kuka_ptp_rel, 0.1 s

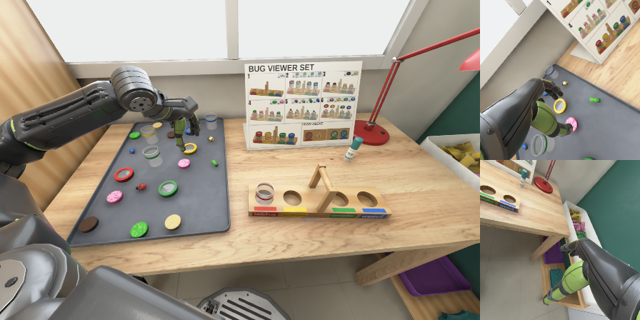R joints -36 58 99 132 94 -115 16, 194 -466 919, 0 0 -100, 99 -14 0, 96, tips 15 -12 123, 21 106 124, 4 106 125, -13 107 122, -28 104 102. L joints 82 76 -66 123 69 -81 51, 444 322 858, 0 0 -100, -100 -9 0, 63, tips 15 -8 125, 24 -85 125, 6 -86 126, -10 -40 66, -21 -40 59. Torso joints 221. Base. Head 20 45. Camera 95 27 1193, 67 24 -71, 34 -94 0

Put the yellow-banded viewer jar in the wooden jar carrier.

L: PTP_REL {A1 -0.66, A2 1.35, A3 0.34, A4 -3.15, A5 -0.59, A6 0.66, A7 -0.92}
